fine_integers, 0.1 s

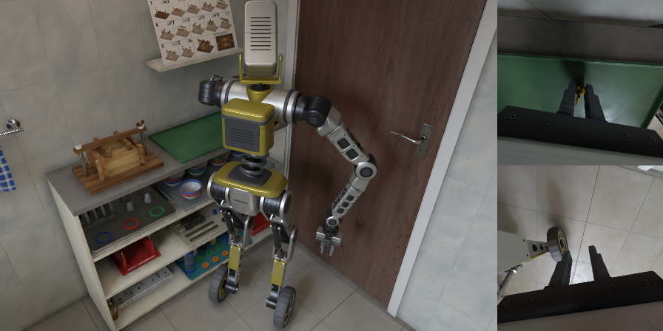R 81 -330 466, 0 0 -100, 0 -100 0, 30. L 576 243 844, 0 0 -100, -56 -83 0, 16. Base. Camera -1180 -505 1743, 76 35 -55, 41 -91 0
8104,-32963,46557,31407,-6,25,3012,57565,24271,84354,29995,-9278,-48,1591,0,0,0

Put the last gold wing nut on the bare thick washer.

8101,-32966,46559,31408,-7,30,3012,57292,24144,86354,29993,-9266,-26,0,0,2,-2
